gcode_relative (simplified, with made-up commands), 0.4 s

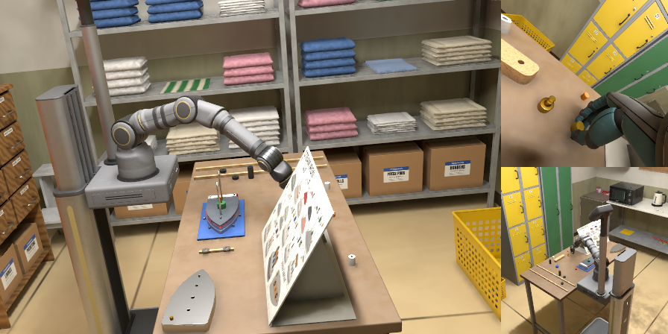R 634 -260 16, 0 0 -100, 97 -25 0, 10, tips 13 26 104, 20 50 105, 5 47 106. Base. Camera 504 -1649 728, -2 93 -36, 100 -1 -9

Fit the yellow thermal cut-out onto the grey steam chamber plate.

G91 G1 X-23.9 Y-3.1 Z31.7 A0.0 B0.0 C1.0 S0.0
